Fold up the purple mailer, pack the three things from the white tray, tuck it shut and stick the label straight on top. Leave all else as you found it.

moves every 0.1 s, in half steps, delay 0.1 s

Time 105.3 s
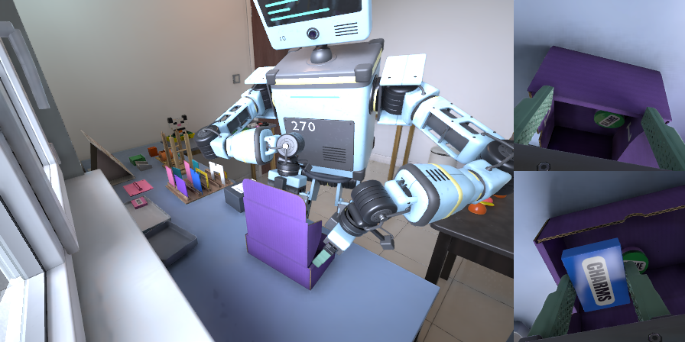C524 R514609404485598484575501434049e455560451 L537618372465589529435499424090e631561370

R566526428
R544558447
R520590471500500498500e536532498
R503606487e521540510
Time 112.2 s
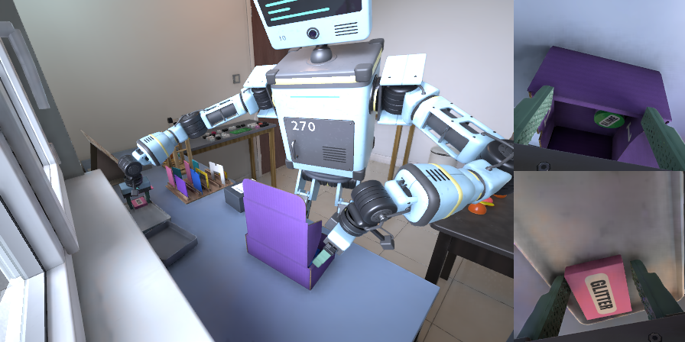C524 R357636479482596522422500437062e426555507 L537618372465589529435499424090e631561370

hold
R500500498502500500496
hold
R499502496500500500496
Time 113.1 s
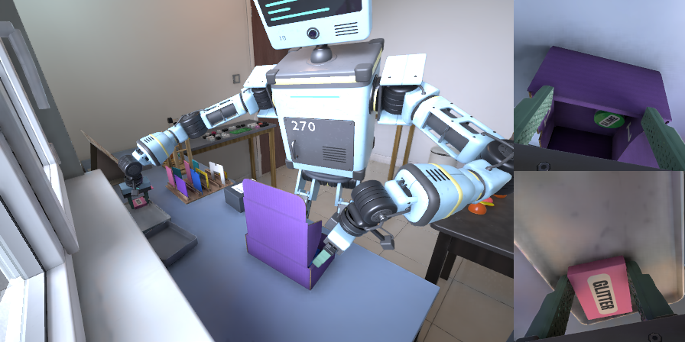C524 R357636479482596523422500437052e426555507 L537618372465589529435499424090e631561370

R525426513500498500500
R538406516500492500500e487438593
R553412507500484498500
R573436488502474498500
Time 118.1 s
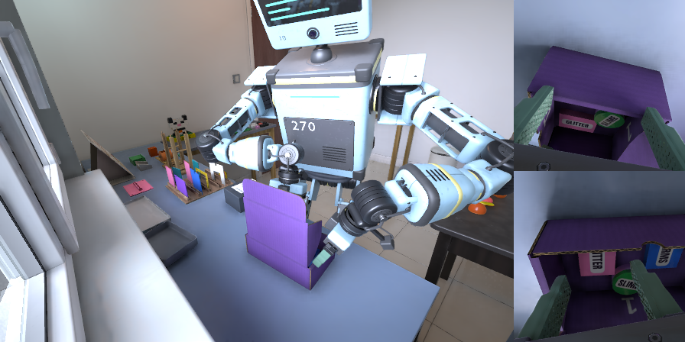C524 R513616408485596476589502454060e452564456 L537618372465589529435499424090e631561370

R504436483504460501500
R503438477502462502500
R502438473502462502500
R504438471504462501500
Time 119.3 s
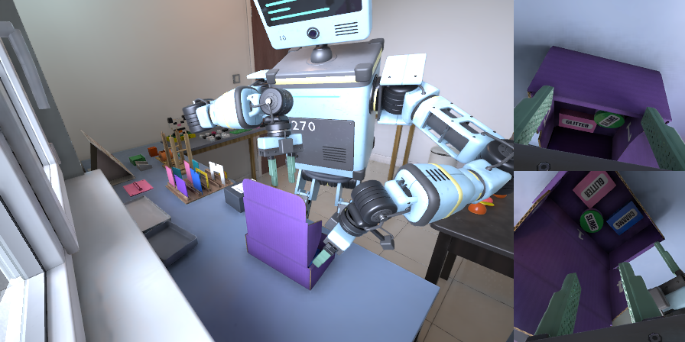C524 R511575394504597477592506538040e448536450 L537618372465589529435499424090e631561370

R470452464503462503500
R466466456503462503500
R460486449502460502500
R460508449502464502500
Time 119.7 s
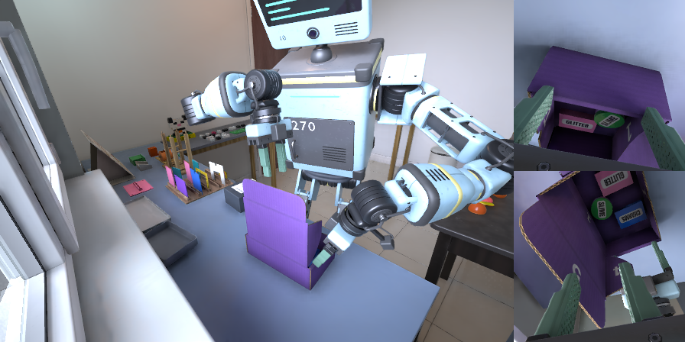C524 R505565387508598481578506563040e448530450 L537618372465589529435499424090e631561370

R475536469500478502500
R491558488500492500460
R500568498e493530508
R502562500
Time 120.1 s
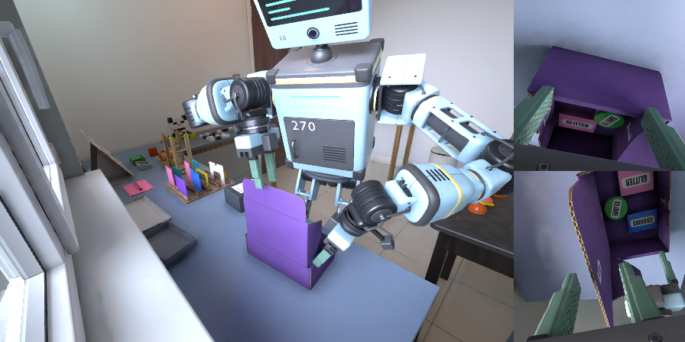C524 R499571380511598484565505575039e449533449 L537618372465589529435499424090e631561370

R500540498
R500516498498500500500
R500508498493500506500
R500508498488500511500
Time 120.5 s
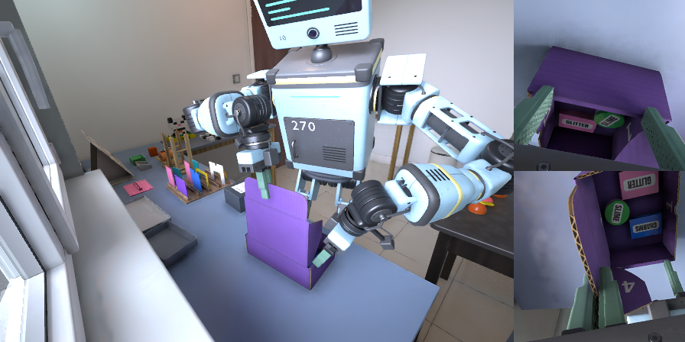C524 R500579381511598483566506575002e448537450 L537618372465589529435499424090e631561370

R500508500486500513500
R500508500486500513500
R500508498485500514500
R497510497485500514500
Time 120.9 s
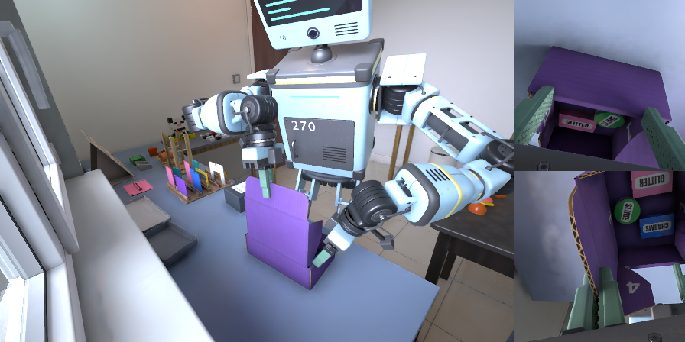C524 R500579381502597474565518574002e447536451 L537618372465589529435499424090e631561370

R497510497485500514500
R497510497485500514500
R497510497485500514500
R497512495485500514500
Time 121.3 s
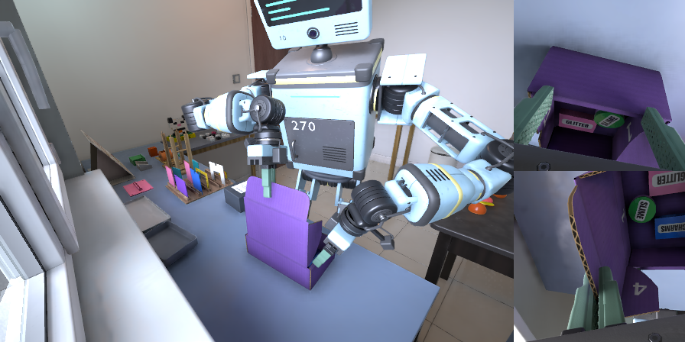C524 R501579382493593463562533571002e447536452 L537618372465589529435499424090e631561370

R497512495485500514500
R497512497485500514500
R497512497485500514500
R497512495485500514500
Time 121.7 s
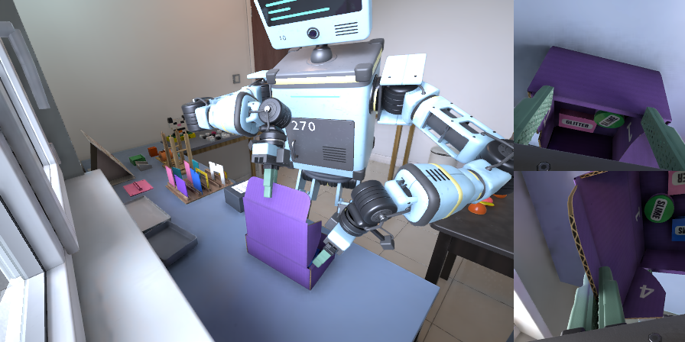C524 R501579382484587453558547567002e447536452 L537618372465589529435499424090e631561370

R495512495486500513500
R497514495486500511500
R495514495486500513500e503500497
R497514497486500513500e503500495
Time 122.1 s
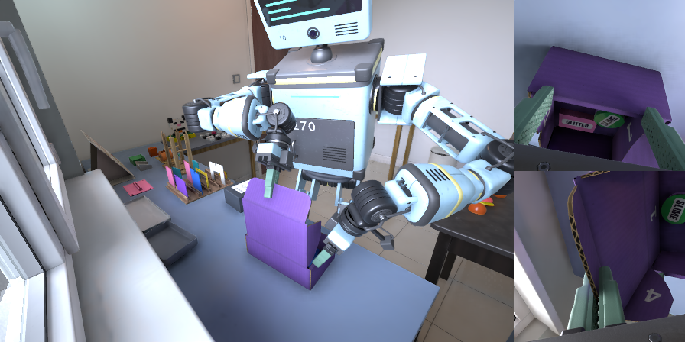C524 R501580381476579444553559561002e447536451 L537618372465589529435499424090e631561370

R497514497486500511500e505504495
R497514497486500511500
R495514495486500511500
R495514495486500511500
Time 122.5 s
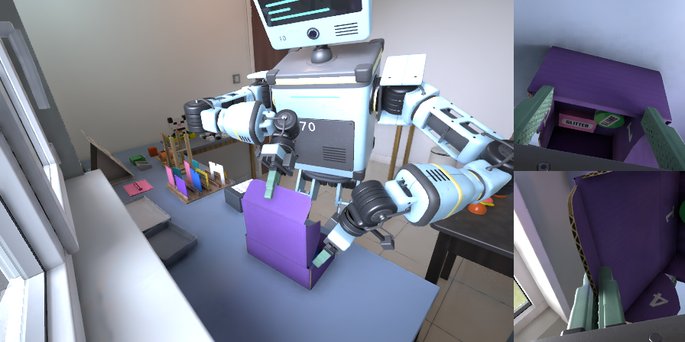C524 R501580381469569435546571553002e448536450 L537618372465589529435499424090e631561370

R495516497486500511500
R497516497486500511500
R495516497486500511500
R495516497488500511500
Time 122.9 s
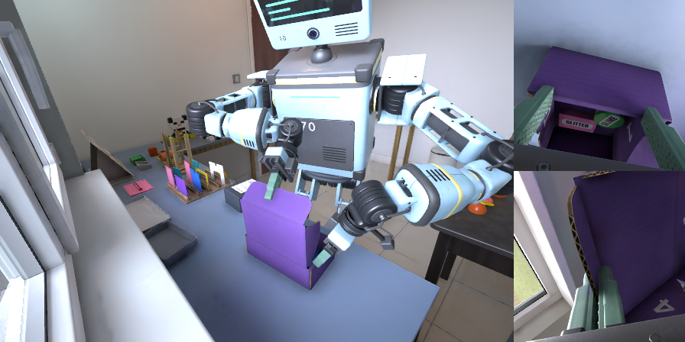C524 R500581381462557427539581544002e450538449 L538618372465589529435499424090e631561370

R495516495488500511500
R495516495488500511500
R495516495488500511500
R495516497490500510500
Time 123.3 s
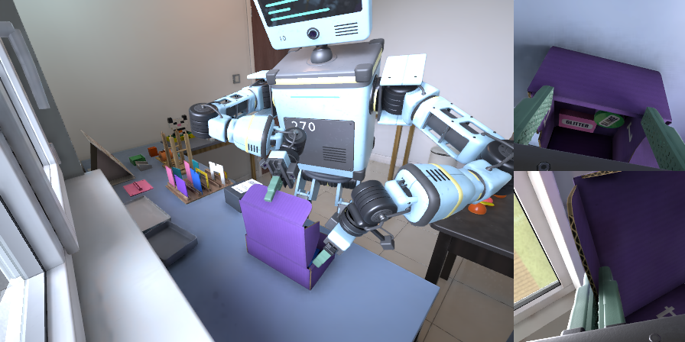C524 R500582381457545421530589534002e452540447 L537618372465589529435499424090e631561370

R495514497495500505500
hold
hold
hold
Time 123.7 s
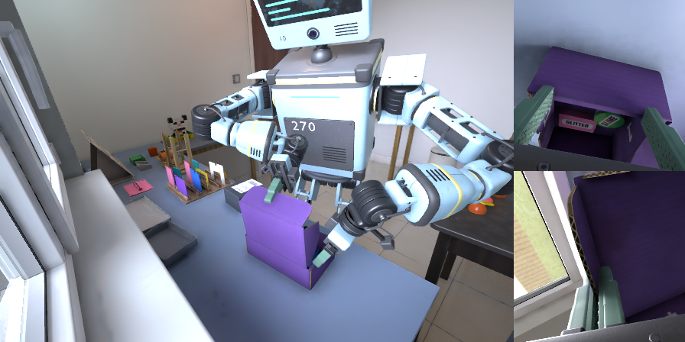C524 R500583381455537419525593528002e454541446 L537618372465589529435499424090e631561370

R495512497497500503500e505500497
R495514497493500506540
R492510493505500495540
R492498490520500481540
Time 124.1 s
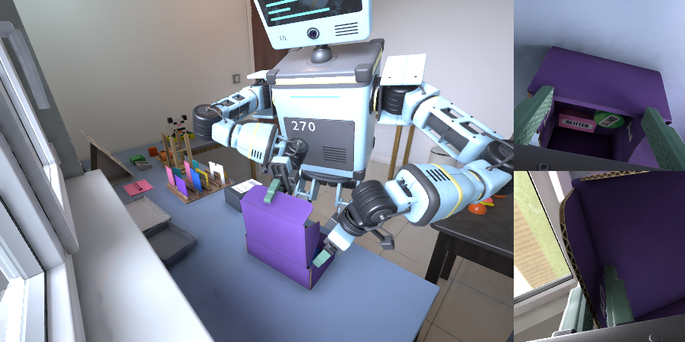C524 R500584381454533418522594526019e455541445 L537618372465589529435499424090e631561370

R497480497527502476540
R506468507529502475528
R510452510532502477500e489460506
R508442507532502479500e493454504
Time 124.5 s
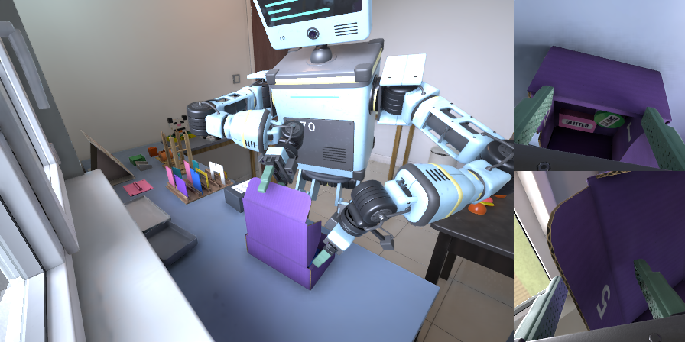C524 R500579381461556427538582543068e451537448 L537618372465589529435499424090e631561370

R504438501530502477500e493458504
R499446496530502477500
R492458490530502477500
R488474482532502477500
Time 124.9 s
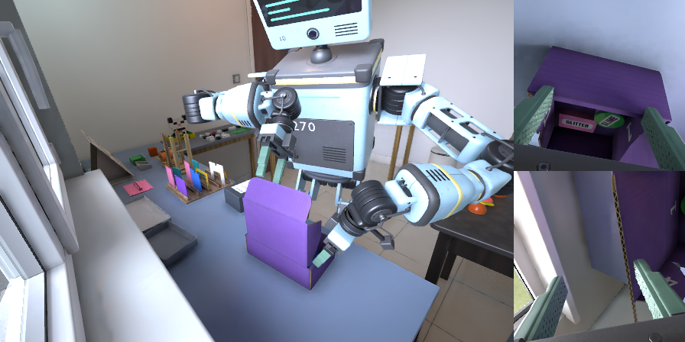C524 R500566381471576443551563558068e449529449 L537618372465589529435499424090e631561370

R483496477532502479500
R483510477528502480500
R488512484517500486500
hold
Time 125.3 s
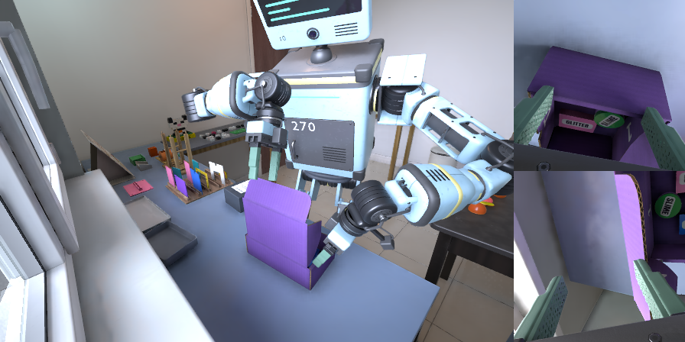C524 R497565378483591461560541569068e449528449 L537618372465589529435499424090e631561370

hold
hold
R503530503515502493500
R509552512528504486500
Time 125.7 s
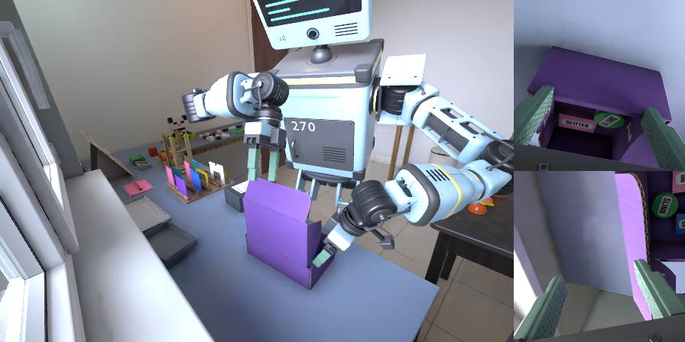C524 R497565378485591462560539570068e449528449 L537618372465589529435499424090e631561370

R524554527525502484500
R536542541517500486500
R541536548515500486500
R541536548516500488500e500522502
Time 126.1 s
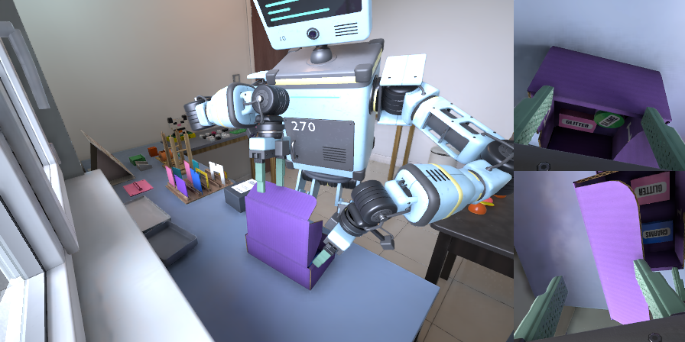C524 R503575385495598478564519574068e450534448 L537618372465589529435499424090e631561370

R538544545514500489500
R536550541514500489500
R533552538512500489500
R532552536512500491500
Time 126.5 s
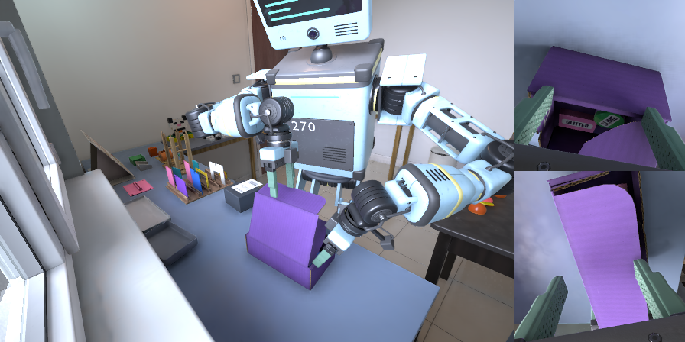C524 R512584395504599488566506575068e450540449 L537618372465589529435499424090e631561370

R527552531
R524552525503498497500
R521552522
R516552519500500500500
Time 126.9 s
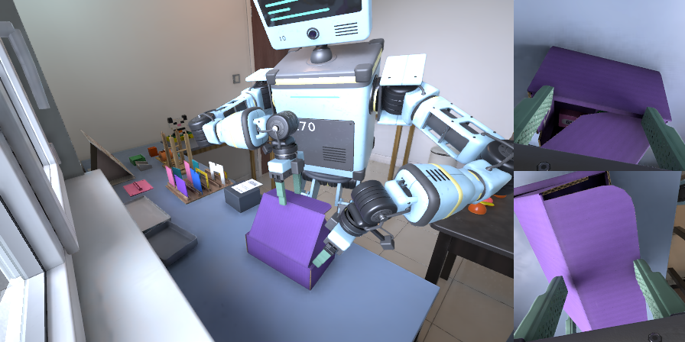C524 R518595402508599493566500575069e451548450 L537618372465589529435499424090e631561370

R508548507495500505500
R497548495488500511500
R488542484480500519500
R483538479474502522500
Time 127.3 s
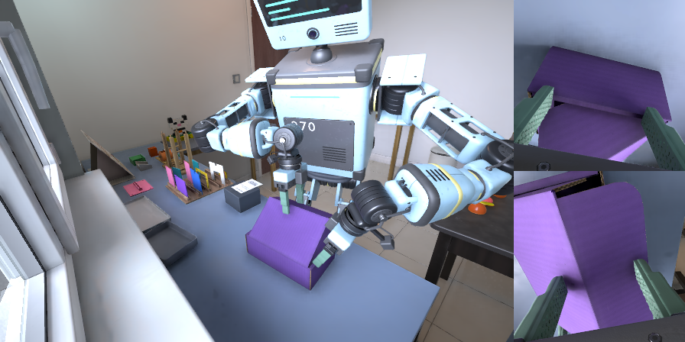C524 R519604404502599487565509575069e452553451 L537618372465589529435499424090e631561370

R478532474473502524500e507496494
R478530472473500524500
R486530481481500516500
R496536493
